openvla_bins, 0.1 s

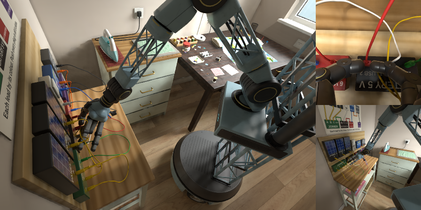R -366 105 733, -73 64 24, 43 70 -57, 9, tips 0 -19 158, 30 126 155, 0 13 160, -30 123 158. Base. Camera 1519, 10 -66 -75

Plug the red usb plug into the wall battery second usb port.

129 128 129 128 128 128 0 128 128 128 128 128 128 128 128 128 128 128 128 128 128 128
